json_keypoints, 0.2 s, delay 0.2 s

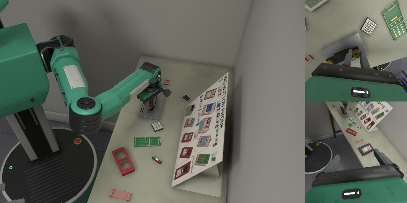R 593 -58 297, -12 79 -61, 83 42 37, 110. L 298 535 62, 0 0 -100, 28 -96 0, 25. Base. Camera 1100 133 1126, -58 30 -76, 46 89 0
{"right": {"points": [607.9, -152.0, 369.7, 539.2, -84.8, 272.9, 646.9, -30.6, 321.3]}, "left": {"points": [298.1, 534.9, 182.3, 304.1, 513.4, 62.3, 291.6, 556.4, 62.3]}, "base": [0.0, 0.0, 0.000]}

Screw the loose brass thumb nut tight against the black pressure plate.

{"right": {"points": [607.6, -152.1, 369.8, 539.0, -84.8, 272.9, 646.8, -30.6, 321.4]}, "left": {"points": [297.6, 536.0, 182.6, 301.2, 517.7, 62.7, 294.9, 553.3, 62.5]}, "base": [0.1, 0.0, 0.000]}
